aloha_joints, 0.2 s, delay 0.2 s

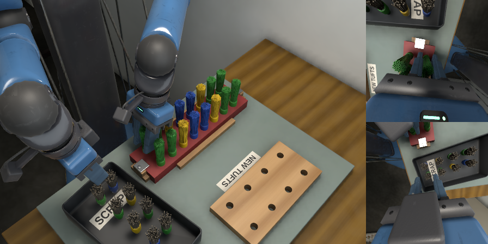R joints 15 -13 122 14 -113 -102, 338 -234 956, -1 24 -97, 100 3 0, 33. L joints -49 -2 99 9 -85 141, 310 -96 881, 2 -24 -97, -100 -4 -1, 23. Torso joints 800. Base. Camera 717 -353 1549, -46 42 -78, 68 74 0
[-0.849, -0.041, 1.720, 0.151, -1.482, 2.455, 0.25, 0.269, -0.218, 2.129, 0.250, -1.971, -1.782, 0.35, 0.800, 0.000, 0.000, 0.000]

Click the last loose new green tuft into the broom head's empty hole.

[-0.850, -0.045, 1.726, 0.149, -1.483, 2.457, 0.41, 0.269, -0.220, 2.129, 0.250, -1.969, -1.782, 0.35, 0.800, 0.000, 0.000, -0.001]
